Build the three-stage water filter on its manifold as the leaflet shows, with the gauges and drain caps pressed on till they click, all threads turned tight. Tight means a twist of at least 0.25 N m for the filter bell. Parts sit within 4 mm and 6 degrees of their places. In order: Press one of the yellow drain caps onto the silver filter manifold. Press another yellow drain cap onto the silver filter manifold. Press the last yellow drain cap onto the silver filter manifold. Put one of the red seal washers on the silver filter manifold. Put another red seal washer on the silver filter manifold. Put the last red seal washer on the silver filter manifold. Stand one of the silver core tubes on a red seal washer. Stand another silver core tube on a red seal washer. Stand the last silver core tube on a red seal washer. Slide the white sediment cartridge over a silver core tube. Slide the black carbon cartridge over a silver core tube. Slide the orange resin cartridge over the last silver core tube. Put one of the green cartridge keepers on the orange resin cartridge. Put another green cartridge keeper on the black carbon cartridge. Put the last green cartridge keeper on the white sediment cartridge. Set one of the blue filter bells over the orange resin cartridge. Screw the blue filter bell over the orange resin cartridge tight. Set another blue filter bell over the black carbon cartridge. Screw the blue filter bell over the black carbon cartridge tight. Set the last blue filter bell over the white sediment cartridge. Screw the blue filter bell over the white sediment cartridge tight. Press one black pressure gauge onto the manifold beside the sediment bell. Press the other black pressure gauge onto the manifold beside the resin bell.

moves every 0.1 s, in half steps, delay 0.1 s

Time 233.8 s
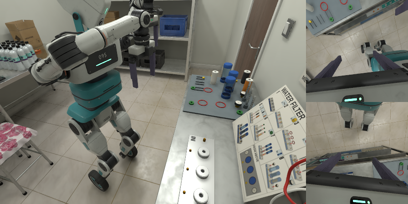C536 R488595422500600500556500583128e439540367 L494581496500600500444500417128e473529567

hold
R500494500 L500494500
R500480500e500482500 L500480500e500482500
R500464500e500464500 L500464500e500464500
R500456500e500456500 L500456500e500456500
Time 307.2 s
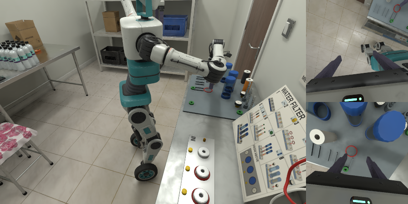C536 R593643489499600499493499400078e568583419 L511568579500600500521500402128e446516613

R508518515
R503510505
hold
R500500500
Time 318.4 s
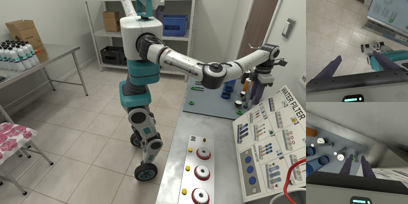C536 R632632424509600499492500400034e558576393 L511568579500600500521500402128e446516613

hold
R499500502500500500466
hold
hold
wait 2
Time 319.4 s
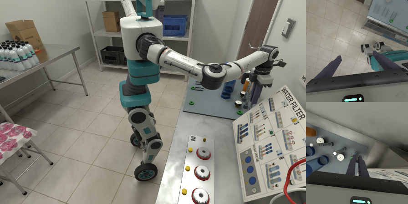C536 R632633424509600499492500400010e558576393 L511568579500600500521500402128e446516613

R494442498
R483434493
R457434483
R428444474
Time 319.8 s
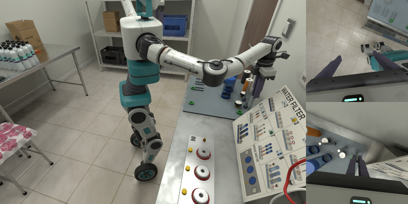C536 R630621424510600499493500400010e558572392 L511568579500600500521500402128e446516613

R410458465
R404474459
R401486454501498502500
R402494450
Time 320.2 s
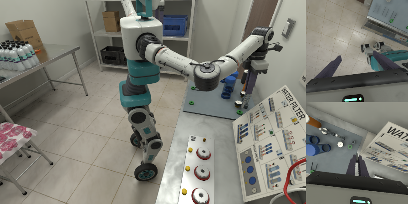C536 R610611415511599499493500400010e541568375 L511568579500600500521500402128e446516613

R405498447
R406500443
R410502440
R413502434
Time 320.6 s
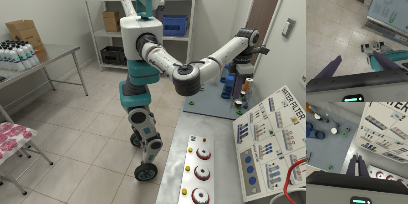C536 R589611403511599499493500400010e518561363 L511568579500600500521500402128e446516613

R417502429499498502500
R420502426e381456492
R425502423e387464502
R428502418e397474509
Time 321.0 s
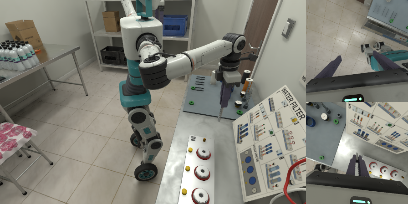C536 R573611389510599499494500400010e498554361 L511568579500600500521500402128e446517613

R434502413
R438502413500498500500
R442502409
R446502407
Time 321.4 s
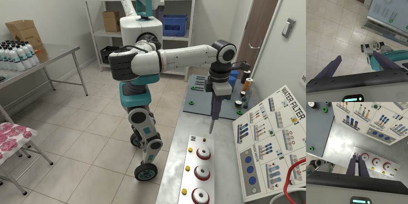C536 R557612368510599500495500400010e474548365 L511568579500600500521500402128e446516613

R452504402e465502512
R457504399e477506508
R461506401498498501500e486506504
R463508399e498506499
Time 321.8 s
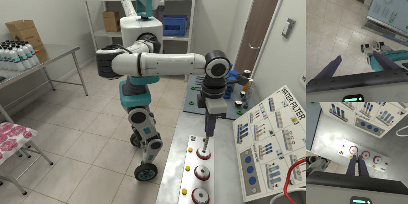C536 R547613347510599500496501400010e468549367 L511568579500600500521500402128e446516613

R468508397
R474510398
R478516406
R483518418
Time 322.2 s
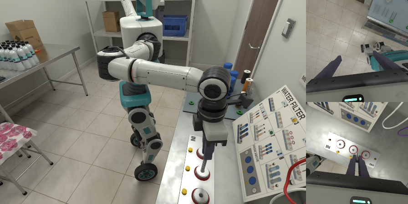C536 R540615325510600501496501400010e471550365 L511568579500600500521500402128e446516613

R492522443
R498522470
R502514488
hold
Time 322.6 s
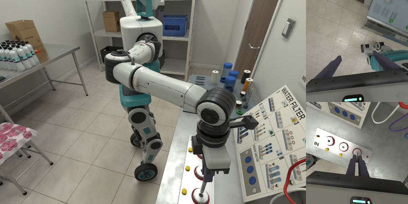C536 R538620314510600500496500400010e475551364 L511568579500600500521500402128e446516613

hold
hold
hold
R499510502
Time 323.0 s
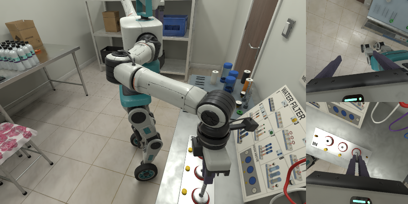C536 R539620314510600499496500400010e475551364 L511568579500600500521500402128e446516613

R497522503
R499526502e499516498
R500524500e501512498
R500522500e502504499
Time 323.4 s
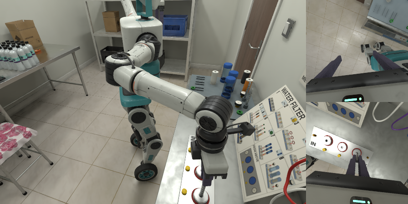C536 R538624314510600499496500400010e475553364 L511568579500600500521500402128e446516613

R500520500e500504500
R500512500
hold
hold
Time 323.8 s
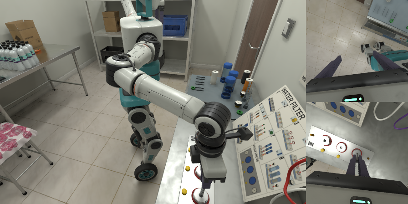C536 R538628314510600499496500400010e475554363 L511568579500600500521500402128e446516613

hold
R500500500500500500518
hold
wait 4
R500488500
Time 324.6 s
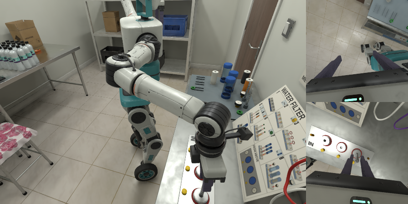C536 R538628314510600499496500400028e475554363 L511568579500600500521500402128e446516613

R500466500
R500440500
R503416503
R518420524e506482500
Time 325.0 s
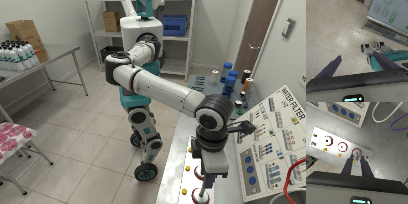C536 R538620314510599499496500400028e475552364 L511568579500600500521500402128e446516613

R542446554e506490500
R561472577e509494498
R565486584e516496496
R567494585502500501506e523500494
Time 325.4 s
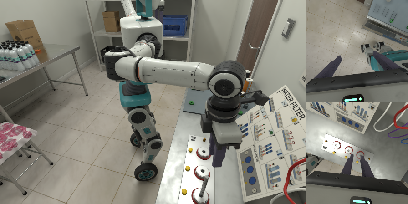C536 R546607324510600499496499400028e476549364 L511568579500600500521500402128e446516613

R567496585e529504492
R567498585
R567500585
R567500585502502499500
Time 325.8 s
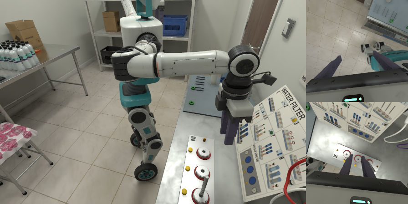C536 R561606343509600499496499400034e482549362 L511568579500600500521500402128e446516613

R565500584
R565502584
R567504585500500500500
R567504585
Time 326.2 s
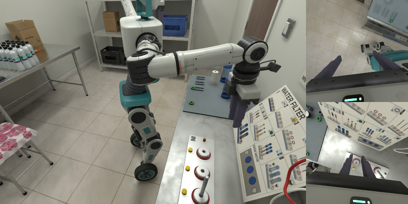C536 R575606362510600500495500400034e494551361 L511568579500600500521500402128e446516613

R567504585
R565504584
R565504584501502498500
R567504585
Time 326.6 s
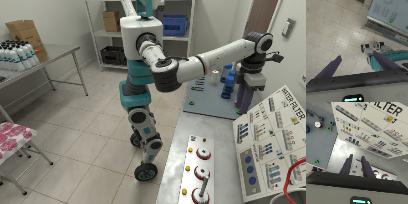C536 R589607380509600499495500400034e513559362 L511568579500600500521500402128e446516613

R567504585
R567504585e593530545
R565504584500502500500e586518549
R565504584e583516556
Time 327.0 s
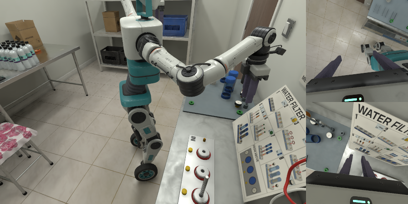C536 R604608399510600499494500400034e533567370 L511568579500600500521500402128e446516613

R567506585e581514564
R567508585e569504562
R565510584e566490566
R565508582
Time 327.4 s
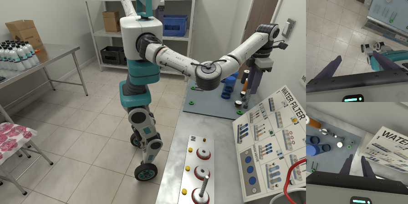C536 R618609418509600499493500400034e551569384 L511568579500600500521500402128e446516613

R567510583
R562516579
R554522570501502498500
R538528547
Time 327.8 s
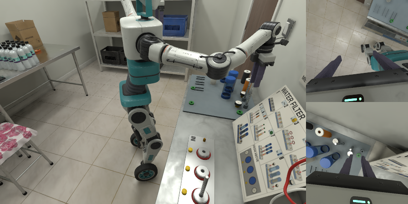C536 R632612436509600499493500400034e564568401 L511568579500600500521500402128e446516613

R517534520
R504530501
R501514498
hold
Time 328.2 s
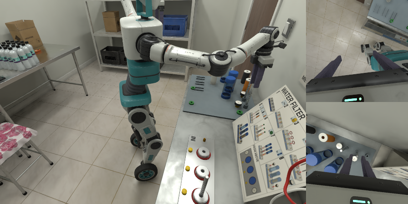C536 R637618442509600499492500400034e567570408 L511568579500600500521500402128e446516613

hold
hold
R501520498
R501540498
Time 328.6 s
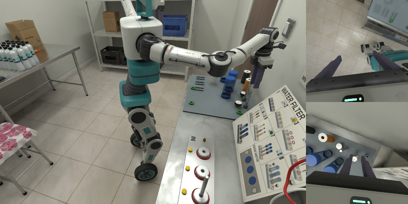C536 R637618442510600499492500400034e567570407 L511568579500600500521500402128e446516613

R499552498
R500554500
R500546500
R500532500
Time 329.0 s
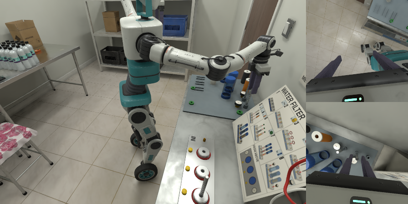C536 R637630442510600499492500400034e566575407 L511568579500600500521500402128e446516613

R500514500
hold
R500500500
R500500500500500500466
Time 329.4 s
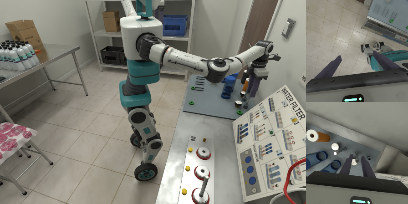C536 R637633442510600499492500400034e566576406 L511568579500600500521500402128e446516613

hold
hold
hold
hold
hold
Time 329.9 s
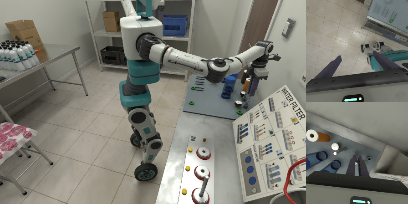C536 R637633442510600499492500400011e566576406 L511568579500600500521500402128e446516613

R500496500
R500480500
R498460499
R493446494
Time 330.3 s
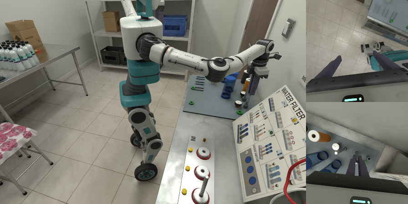C536 R637628442510600499492500400010e566574406 L511568579500600500521500402128e446516613

R483442487
R458448467
R434460447
R421474435501498502500
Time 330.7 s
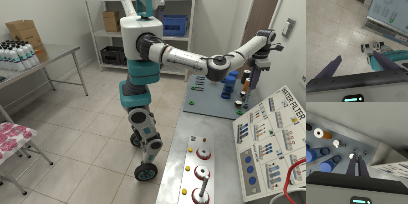C536 R629617435511599499492500400010e561571396 L511568579500600500521500402128e446516613

R418486432
R418494432
R419498430
R419500428499498502500
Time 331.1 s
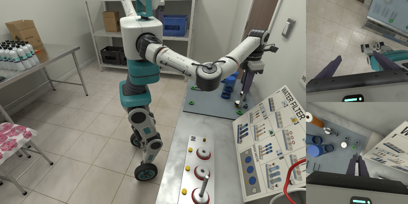C536 R613615422510599499493500400010e550571383 L511568579500600500521500402128e446516613

R422500426
R424500425
R425500423
R427500422
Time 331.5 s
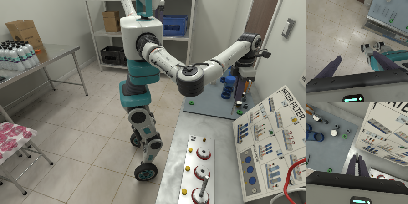C536 R596615406510599499494500400010e531567368 L511568579500600500521500402128e446516613

R428500420
R430500421500498500500
R432500419
R433500417499498502500e407466497
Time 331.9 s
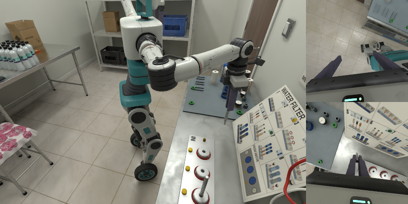C536 R581615388511599499495500400010e507557361 L511568579500600500521500402128e446516613

R433500415
R436500414
R438500415
R440502413500498500500
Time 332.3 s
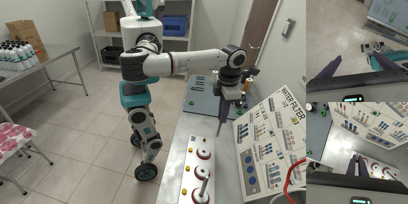C536 R565615367510600500495500400010e483548362 L511568579500600500521500402128e446516613

R441504411
R441504411e457498512
R445504411e464504510
R450506416
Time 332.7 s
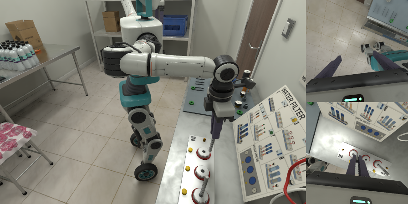C536 R554616350510599500496501400010e474547365 L511568579500600500521500402128e446516613

R459510429
R473514452
R483518472
R493512488
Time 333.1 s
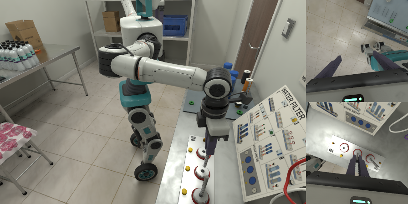C536 R546619337510599500496501400010e470547366 L511568579500600500521500402128e446516613

hold
R500498500
hold
R500502500
R499510502
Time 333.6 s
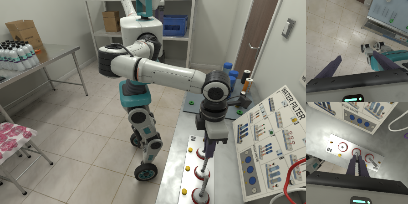C536 R545620336510600500496500400010e470547366 L511568579500600500521500402128e446516613

R499520502
R498524501
R500524500
R500522500
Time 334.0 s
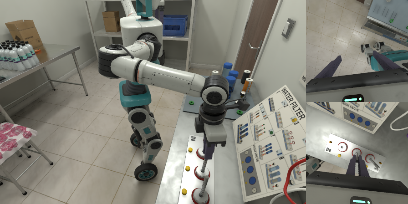C536 R545624336510600500496500400010e470548366 L511568579500600500521500402128e446516613

R500520500
R500512500
hold
hold
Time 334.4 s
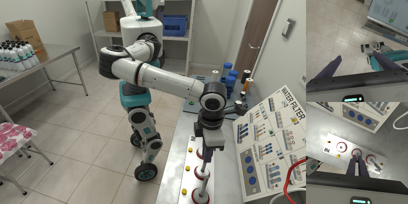C536 R545628336510600500496500400010e471548366 L511568579500600500521500402128e446516613

R500500500500498500518
hold
hold
hold
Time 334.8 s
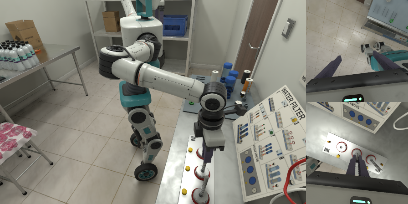C536 R545628336510600500497500400029e471548366 L511568579500600500521500402128e446516613

hold
hold
R500496500
R500478500e496504501
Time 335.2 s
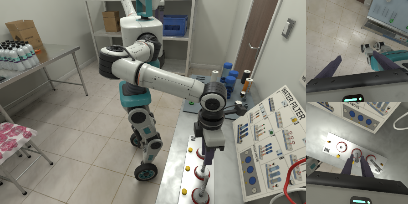C536 R545627336510600500497500400028e471548366 L511568579500600500521500402128e446516613

R500454500
R502428501
R506414508
R527432535
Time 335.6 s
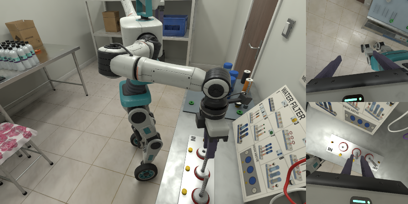C536 R546615336510599500497500400028e470547366 L511568579500600500521500402128e446516613

R549460565500500500500
R564480580e533504489
R565490582501498498506
R567494583
